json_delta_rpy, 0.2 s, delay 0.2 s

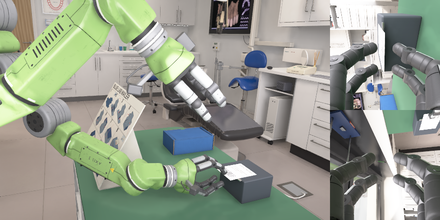R 580 -217 1092, 70 0 -71, 0 100 0, 25, tips 19 -20 147, 18 20 147, -18 20 147, -18 -20 147. L 712 -24 822, 98 14 -15, -15 -2 -99, 21, tips 18 18 146, 18 -19 146, -18 -18 147, -18 19 146. Base. Camera 383 -671 1216, 23 93 -27, 97 -23 3

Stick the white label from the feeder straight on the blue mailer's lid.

{"left": {"position": {"x": 4.8, "y": 0.5, "z": -0.4}, "grip": 0.06, "thumb": {"thumb_x": 0.0, "thumb_y": -3.2, "thumb_z": 0.0}, "index": {"index_x": 0.0, "index_y": 2.4, "index_z": 0.0}, "middle": {"middle_x": 0.0, "middle_y": 3.0, "middle_z": 0.0}, "ring": {"ring_x": 0.0, "ring_y": -2.5, "ring_z": 0.0}}}
